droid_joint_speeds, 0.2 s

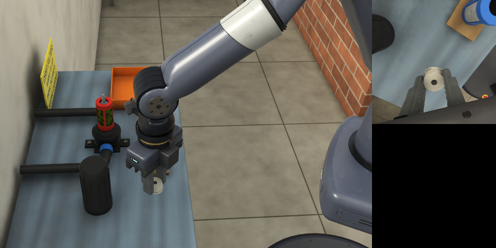R joints -33 49 79 0 52 -132, 482 276 883, 1 0 -100, -25 -97 0, 28. Torso joints 517. Camera 213 832 1569, 27 -71 -65, -92 -39 4

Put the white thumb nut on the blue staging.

[-0.05, 0.16, 0.08, 0.02, -0.25, 0.03, 1.00, 0.000]
